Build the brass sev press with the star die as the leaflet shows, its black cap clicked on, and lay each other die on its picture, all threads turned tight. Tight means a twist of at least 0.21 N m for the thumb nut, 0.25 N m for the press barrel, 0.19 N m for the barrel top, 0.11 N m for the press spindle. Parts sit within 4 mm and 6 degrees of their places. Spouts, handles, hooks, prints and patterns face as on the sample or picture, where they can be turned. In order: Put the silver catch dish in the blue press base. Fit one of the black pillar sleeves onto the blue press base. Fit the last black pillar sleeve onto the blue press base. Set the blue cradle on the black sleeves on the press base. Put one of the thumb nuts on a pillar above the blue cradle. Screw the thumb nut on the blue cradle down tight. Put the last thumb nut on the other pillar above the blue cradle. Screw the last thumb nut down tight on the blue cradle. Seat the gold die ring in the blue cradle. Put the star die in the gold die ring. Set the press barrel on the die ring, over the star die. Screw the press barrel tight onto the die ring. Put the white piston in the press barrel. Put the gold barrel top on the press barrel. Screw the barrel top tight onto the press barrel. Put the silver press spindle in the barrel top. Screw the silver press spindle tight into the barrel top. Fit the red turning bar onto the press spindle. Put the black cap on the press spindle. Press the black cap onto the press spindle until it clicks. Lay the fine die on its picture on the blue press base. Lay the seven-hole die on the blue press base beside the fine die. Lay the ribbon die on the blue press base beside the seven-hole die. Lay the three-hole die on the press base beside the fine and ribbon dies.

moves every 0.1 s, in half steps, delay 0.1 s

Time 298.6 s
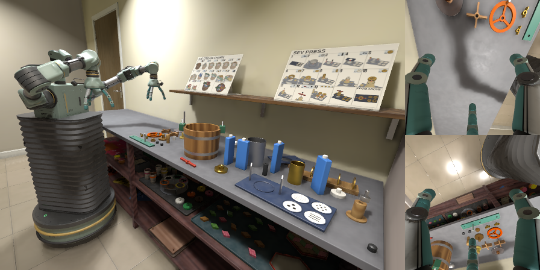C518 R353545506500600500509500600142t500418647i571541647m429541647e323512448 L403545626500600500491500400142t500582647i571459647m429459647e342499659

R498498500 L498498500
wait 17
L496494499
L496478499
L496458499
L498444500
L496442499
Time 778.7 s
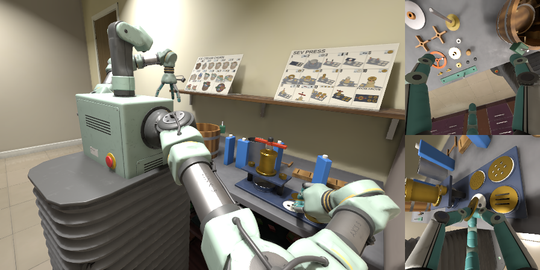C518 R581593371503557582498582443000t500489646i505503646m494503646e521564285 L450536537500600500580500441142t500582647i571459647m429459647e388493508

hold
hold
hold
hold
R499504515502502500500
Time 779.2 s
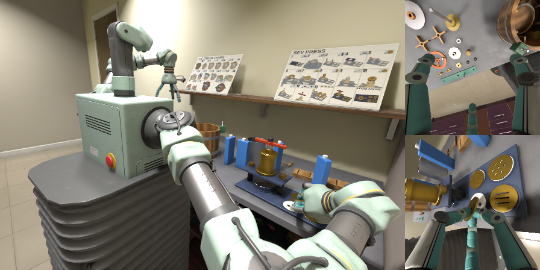C518 R581593371503557582498582443000t500489646i505503646m494503646e521564285 L450536537500600500580500441142t500582647i571459647m429459647e388493508

R500512529504506499500
R498520539506508499500
R498524537506508499500
R497526525e502526508
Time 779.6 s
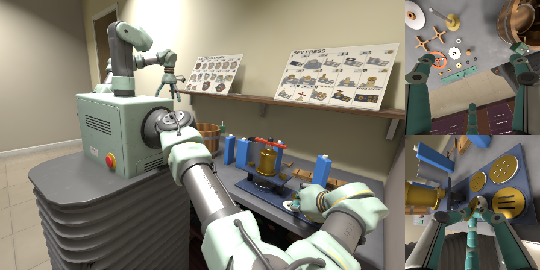C518 R582596376505556583496583445000t500489646i505503646m494503646e521565285 L450536537500600500580500441142t500582647i571459647m429459647e388493508

R497522513
R498514502
R498504500
hold
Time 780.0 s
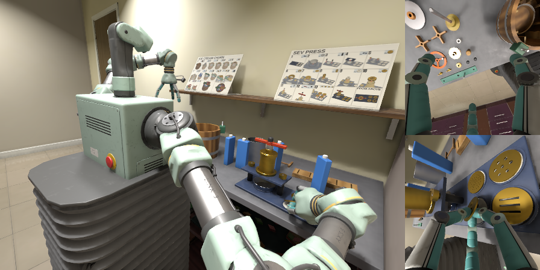C518 R582600378507554584495584446000t500489646i505503646m494503646e521569286 L450536537500600500580500441142t500582647i571459647m429459647e388494508

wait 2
R498498498t500509495i488493492m511494492
Rt500503499i496498498m504498498
Rt500499500i501500500m499500500
Rt500498500i502501500m498501500
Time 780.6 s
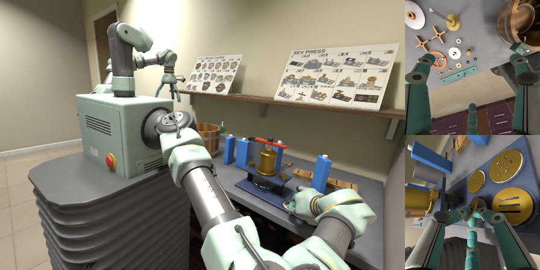C518 R582600378507555584496584446001t500489646i505503646m494503646e521569287 L450536537500600500580500441142t500582647i571459647m429459647e388493508

Rt500497500i503501500m497501500
Rt500496500i504502500m497502500
Rt500495500i507504500m494503500
Rt500498500m495503500
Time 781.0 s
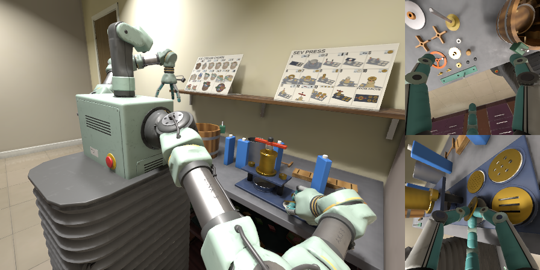C518 R582600378507554584495584446007t500485646i508505646m491505646e521569287 L450536537500600500580500441142t500582647i571459647m429459647e388493508

Rt500501500
hold
Rt500501500
hold
